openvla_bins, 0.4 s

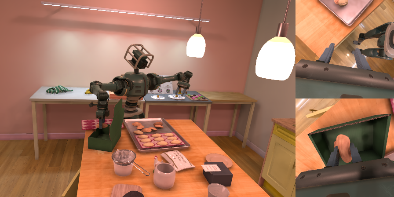R -306 183 1473, -8 96 28, 13 -27 95, 29. L 289 -40 2039, -44 88 -16, -72 -25 65, 58. Base. Camera 730, 8 -96 -28

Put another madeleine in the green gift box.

120 191 143 128 128 128 66 128 128 128 128 128 128 133 128 128 128
